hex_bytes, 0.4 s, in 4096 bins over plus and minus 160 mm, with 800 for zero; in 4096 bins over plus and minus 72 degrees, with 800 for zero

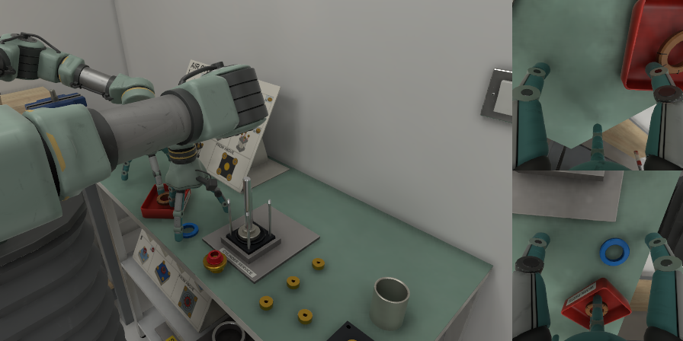R -165 537 720, 3 100 -4, -96 2 -28, 142, tips 0 -82 147, 71 41 147, -71 41 146. L -302 537 900, -2 100 3, 45 4 -89, 142, tips 0 82 146, 71 -41 146, -71 -41 147. Base. Camera 566, -1 50 86, 100 3 0

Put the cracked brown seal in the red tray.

81E7FB84C8008008000008008008008008008008008008007F17D9854800800800000800800800800800800800800800800800800
